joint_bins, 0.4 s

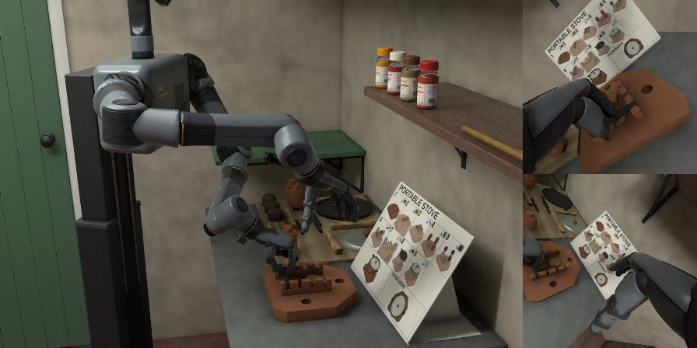R joints 59 76 -60 91 110 -52 -35, 631 -292 315, 0 0 -100, 58 81 0, 96, tips 17 -13 122, 29 106 123, 6 107 125, -18 107 121. L joints 38 -1 -83 69 -4 -92 113, 481 -112 81, 11 7 -99, -90 -42 -13, 5, tips 16 -36 123, 24 -57 125, 6 -57 125, -14 -43 56. Torso joints 816. Base. Camera 888 -1569 845, -29 91 -31, 96 29 -3

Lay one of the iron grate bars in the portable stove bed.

128 128 128 128 128 128 128 255 128 128 128 128 128 128 128 128 128 128 128 128 126 131 140 130 143 138 117 0 128 128 128 128 128 128 128 128 128 128 128 128 128 128 128 128
